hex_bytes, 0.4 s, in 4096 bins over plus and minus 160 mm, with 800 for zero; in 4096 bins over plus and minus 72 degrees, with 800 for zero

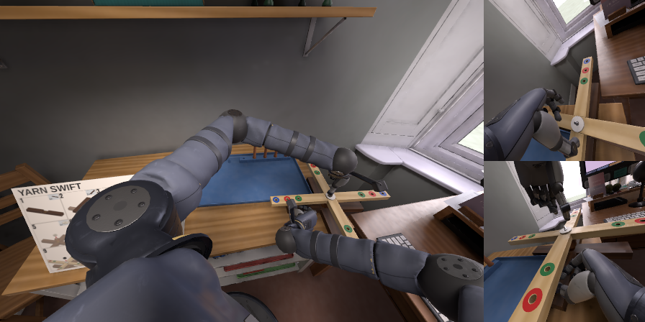R 239 605 354, -1 60 80, 100 -1 3, 1, tips 19 34 124, 17 56 124, 6 44 73, -10 41 65, -21 39 58. L 355 494 372, 0 100 0, -75 0 -66, 56, tips 18 -4 121, 18 -96 124, 5 -54 107, -10 -41 66, -21 -39 60. Base. Head 46 44. Camera 638, 0 69 72, 100 0 0

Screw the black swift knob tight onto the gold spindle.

800800800800800800F118008008008008008008008008008008008008008008008008008008008008000008018457FA8217E680180D6C281E800800800800800800800800800800800
